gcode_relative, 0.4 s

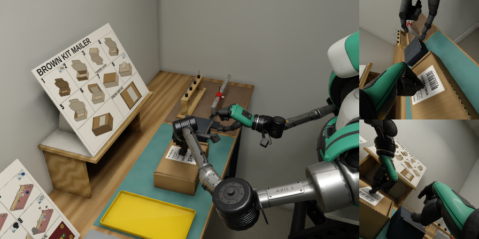R 470 -156 141, 84 2 -55, 54 8 83, 28, tips 15 17 124, 15 76 125, 6 44 74, -10 40 66, -21 39 59. L 549 -18 76, 20 4 -98, -19 98 0, 0, tips 7 -47 122, 18 -42 122, 6 -43 74, -10 -40 66, -21 -39 59. Base. Camera 205 873 871, 31 -77 -56, -93 -38 1

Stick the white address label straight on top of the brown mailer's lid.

T1 G91 G1 X0.0 Y0.0 Z0.0 A0.0 B0.0 C0.0 S27.4
T2 G91 G1 X-23.8 Y-1.9 Z-0.8
